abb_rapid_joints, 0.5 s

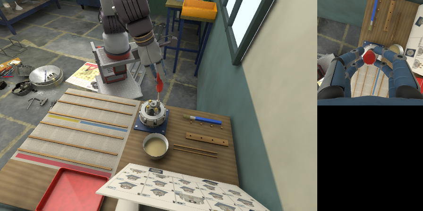R joints 5 18 101 22 57 5, 838 32 259, 13 31 -94, 93 -36 1, 21, tips 18 -20 146, 18 16 146, -18 15 146, -18 -24 148. Torso joints 391. Camera 1223 -175 626, -56 31 -77, 43 90 5
MoveAbsJ [4.9,18.1,100.8,22.2,57.0,4.6], vmax, fine, tool0;
g_MoveTo 20.7;
Set_thumb [18.2,-20.2,146.2];
Set_index [18.4,16.5,145.9];
Set_middle [-18.4,15.1,146.2];
Set_ring [-18.4,-23.6,147.5];
Set_torso [391.2];

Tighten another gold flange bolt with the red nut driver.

MoveAbsJ [4.1,26.2,88.2,17.4,75.4,-35.7], vmax, fine, tool0;
g_MoveTo 0.0;
Set_thumb [18.3,-5.9,141.9];
Set_index [18.4,-1.0,138.9];
Set_middle [-18.4,-1.6,139.7];
Set_ring [-18.4,3.1,138.7];
